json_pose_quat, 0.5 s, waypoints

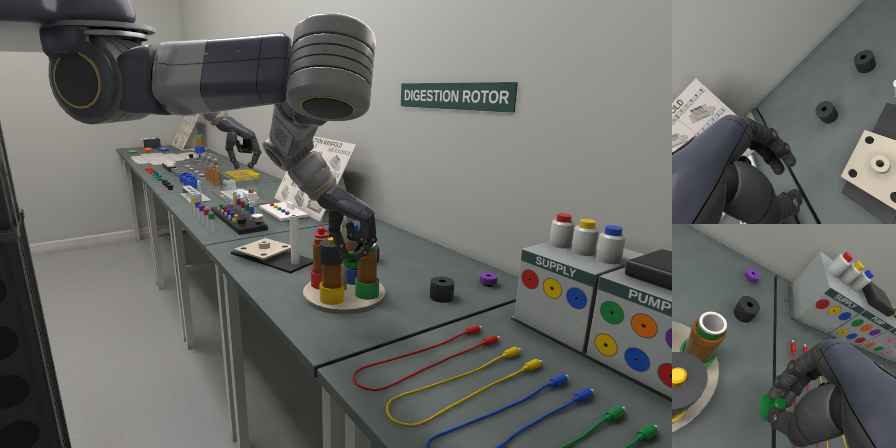R 465 -188 940, 0 0 -100, 92 -38 0, 5, tips 15 34 124, 24 54 125, 6 55 125, -10 40 60, -21 40 55. L 453 379 1032, 0 0 -100, -99 15 0, 23, tips 15 -28 124, 24 -66 125, 6 -66 125, -10 -40 66, -22 -39 60. Base. Camera 26 -891 1245, 48 83 -29, 87 -50 -1
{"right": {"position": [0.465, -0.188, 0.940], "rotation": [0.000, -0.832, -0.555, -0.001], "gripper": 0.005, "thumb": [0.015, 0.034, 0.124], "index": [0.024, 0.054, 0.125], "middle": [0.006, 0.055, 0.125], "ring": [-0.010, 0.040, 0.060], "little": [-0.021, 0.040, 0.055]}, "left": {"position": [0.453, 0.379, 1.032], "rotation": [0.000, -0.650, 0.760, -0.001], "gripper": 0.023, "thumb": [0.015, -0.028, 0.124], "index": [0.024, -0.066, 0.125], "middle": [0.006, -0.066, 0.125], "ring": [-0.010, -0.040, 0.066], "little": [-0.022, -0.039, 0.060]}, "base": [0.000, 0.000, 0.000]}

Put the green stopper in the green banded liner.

{"right": {"position": [0.542, -0.119, 0.973], "rotation": [0.001, -0.832, -0.555, 0.001], "gripper": 0.000, "thumb": [0.016, 0.046, 0.121], "index": [0.022, 0.048, 0.123], "middle": [0.006, 0.049, 0.122], "ring": [-0.011, 0.042, 0.056], "little": [-0.021, 0.041, 0.052]}, "left": {"index": [0.024, -0.065, 0.125], "little": [-0.021, -0.039, 0.060]}}
